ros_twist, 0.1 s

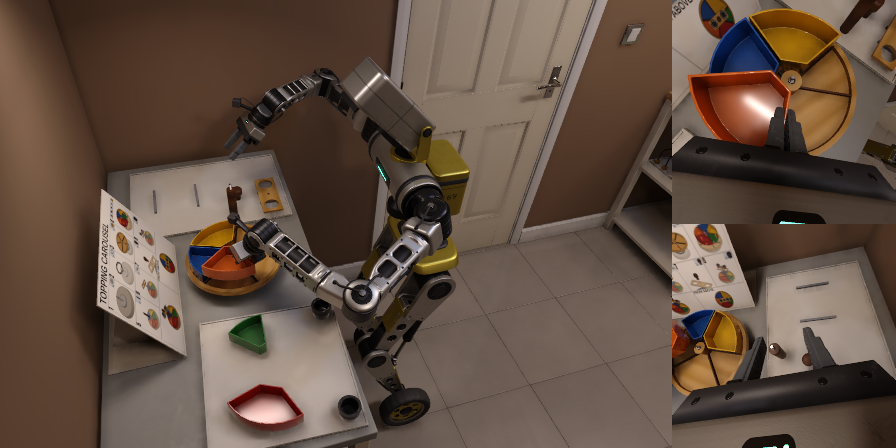R 512 -284 236, 71 9 -70, 13 -99 0, 52. L 531 66 121, 24 -52 -82, -91 -42 0, 3. Base. Camera 579 1116 1188, -21 -71 -68, -97 26 3

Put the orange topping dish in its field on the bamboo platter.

right_twist: {linear: {x: 0.000, y: 0.000, z: 0.000}, angular: {x: 0.00, y: 0.00, z: 0.00}}
right_gripper: {position: 0.052}
left_twist: {linear: {x: 0.001, y: 0.000, z: -0.095}, angular: {x: 0.00, y: 0.00, z: 0.00}}
left_gripper: {position: 0.000}
cmd_vel: {linear: {x: 0.000, y: 0.000}, angular: {z: 0.00}}
